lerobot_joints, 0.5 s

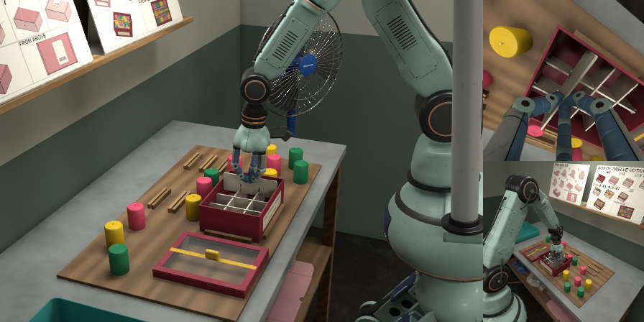R joints -11 21 119 -6 29 -75, 412 74 100, 6 -1 -100, -1 100 -1, 0, tips 0 -8 146, 5 5 145, -5 5 145. Torso joints 270. Base. Camera -13 1304 776, 31 -85 -44, -94 -34 0
{"j1.pos": -10.6, "j2.pos": 21.0, "j3.pos": 118.8, "j4.pos": -6.0, "j5.pos": 29.0, "j6.pos": -74.9, "grip.pos": 0, "thumb_x.pos": 0.0, "thumb_y.pos": -7.9, "thumb_z.pos": 145.7, "index_x.pos": 4.9, "index_y.pos": 4.9, "index_z.pos": 144.8, "middle_x.pos": -5.3, "middle_y.pos": 4.8, "middle_z.pos": 145.1, "t1.pos": 269.5, "forward.pos": 0.0, "left.pos": 0.0, "turn_left.pos": 0.0}

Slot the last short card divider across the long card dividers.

{"j1.pos": -10.5, "j2.pos": 24.3, "j3.pos": 119.3, "j4.pos": -6.8, "j5.pos": 25.2, "j6.pos": -74.0, "grip.pos": 23, "thumb_x.pos": 0.0, "thumb_y.pos": 17.8, "thumb_z.pos": 127.6, "index_x.pos": -22.8, "index_y.pos": -13.2, "index_z.pos": 118.6, "middle_x.pos": 23.4, "middle_y.pos": -14.0, "middle_z.pos": 117.6, "t1.pos": 269.5, "forward.pos": 0.0, "left.pos": 0.0, "turn_left.pos": 0.0}
